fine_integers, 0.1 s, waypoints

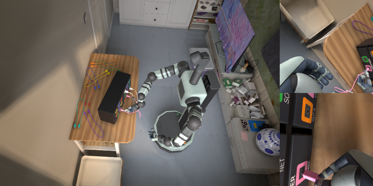R 617 16 41, 94 25 -24, -14 -36 -92, 0, tips 12 31 105, 14 45 106, 5 37 58, -9 34 52. L 416 306 219, 28 -94 -19, -43 -29 86, 24, tips 12 -21 104, 18 -58 106, 3 -57 105, -10 -58 102. Base. Camera 637 867 1658, -10 -54 -83, -99 9 5
61695,1578,4146,-17342,9430,-11225,0,1227,3129,10516,1361,4467,10591,521,3674,5792,-869,3372,5217,41627,30608,21913,17842,-2058,5771,2363,1244,-2136,10410,1764,-5790,10558,349,-5728,10505,-1041,-5784,10217,0,0,0

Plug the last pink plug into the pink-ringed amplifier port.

62039,944,4346,-17411,9257,-11107,0,1407,4876,9936,1685,2838,9954,521,3673,5471,-869,3425,4892,41626,30588,21916,17805,-2126,5717,2355,1256,-2110,10413,1758,-5729,10463,352,-5746,10511,-1043,-5778,10220,-1,8,3
